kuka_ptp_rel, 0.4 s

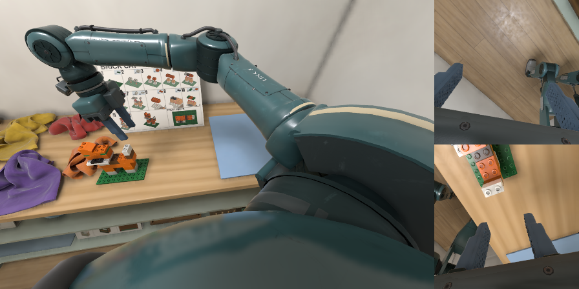R joints 101 17 -91 74 100 -104 11, 505 -90 188, -11 -13 -99, 73 -69 1, 46. L joints 19 103 -6 107 106 -99 16, 336 469 225, 0 0 -100, 0 -100 0, 110. Torso joints 355. Base. Head -44 46. Camera 87 -56 464, 50 -48 -72, -69 -72 0

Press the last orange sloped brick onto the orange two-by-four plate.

R: PTP_REL {A1 4.57, A2 12.96, A3 -5.84, A4 14.91, A5 5.99, A6 0.26, A7 5.78}
L: PTP_REL {A1 0.12, A2 0.02, A3 -0.01, A4 0.00, A5 0.05, A6 -0.08, A7 0.00}
